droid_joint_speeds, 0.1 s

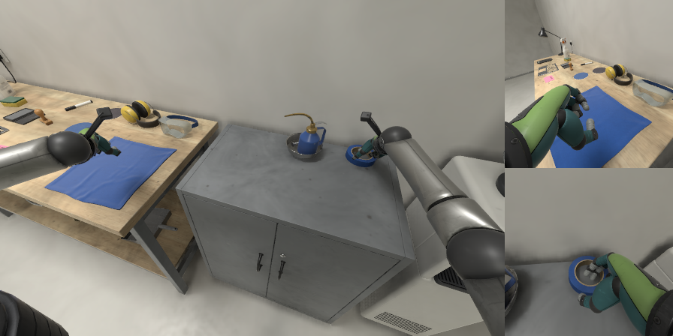R joints 69 11 -54 36 35 -50 64, 835 -147 50, 21 37 -90, 87 -50 0, 36, tips 15 21 124, 24 72 125, 6 72 125, -10 41 66, -21 39 60. L joints 83 102 -94 117 28 -61 120, 458 611 154, 55 6 -84, -24 -94 -23, 9, tips 17 -30 106, 18 -64 108, 7 -43 74, -10 -40 66, -22 -39 60. Camera 127 28 556, 68 25 -69, 34 -94 0

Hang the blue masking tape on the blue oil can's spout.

[-0.06, -0.09, 0.00, -0.19, -0.04, 0.18, -0.02, 0.62, 0.000, 0.000, 0.000, 0.000, 0.000, 0.000, 0.000, 0.000, 0.000, 0.000, 0.000, 0.000, 0.000, 0.000, 0.000, 0.00, -0.01, 0.00, -0.02, 0.00, 0.01, 0.00, 0.91, 0.000, 0.000, 0.000, 0.000, 0.000, 0.000, 0.000, 0.000, 0.000, 0.000, 0.000, 0.000, 0.000, 0.000, 0.000]
